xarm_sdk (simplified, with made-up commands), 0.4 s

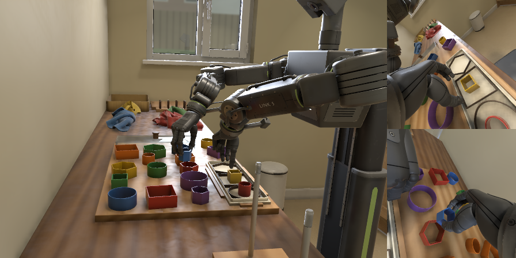R 521 69 103, 2 1 -100, 80 60 2, 30, tips 13 18 105, 20 61 105, 5 60 105, -8 35 48, -18 34 44. L 404 138 89, -1 0 -100, -4 100 0, 47, tips 13 -9 104, 20 -69 105, 6 -70 105, -9 -34 52, -18 -33 48. Base. Camera 653 1009 388, -16 -96 -22, -99 15 4
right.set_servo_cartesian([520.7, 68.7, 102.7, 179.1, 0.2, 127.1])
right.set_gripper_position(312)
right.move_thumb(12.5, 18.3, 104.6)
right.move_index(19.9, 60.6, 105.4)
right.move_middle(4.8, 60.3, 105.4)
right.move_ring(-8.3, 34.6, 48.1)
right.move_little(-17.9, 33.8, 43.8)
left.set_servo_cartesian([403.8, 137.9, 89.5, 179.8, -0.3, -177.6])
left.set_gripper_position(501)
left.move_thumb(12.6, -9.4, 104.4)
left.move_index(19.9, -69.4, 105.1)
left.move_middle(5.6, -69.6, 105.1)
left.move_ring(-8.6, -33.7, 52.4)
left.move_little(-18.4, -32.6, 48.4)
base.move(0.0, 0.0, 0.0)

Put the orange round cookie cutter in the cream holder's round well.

right.set_servo_cartesian([411.9, 28.4, 101.0, 179.8, 0.0, 143.2])
right.set_gripper_position(156)
right.move_thumb(12.6, 30.3, 101.6)
right.move_index(19.8, 55.1, 104.3)
right.move_middle(5.4, 54.0, 104.1)
right.move_ring(-8.4, 34.6, 47.9)
right.move_little(-17.8, 34.5, 43.0)
left.set_servo_cartesian([506.3, 111.2, 96.4, 179.6, -0.1, -168.3])
left.set_gripper_position(601)
left.move_thumb(12.7, -4.5, 104.4)
left.move_index(19.9, -74.2, 105.0)
left.move_middle(5.6, -74.4, 105.1)
left.move_ring(-8.6, -33.7, 54.4)
left.move_little(-18.1, -32.6, 49.3)
base.move(-0.1, -0.1, 0.0)
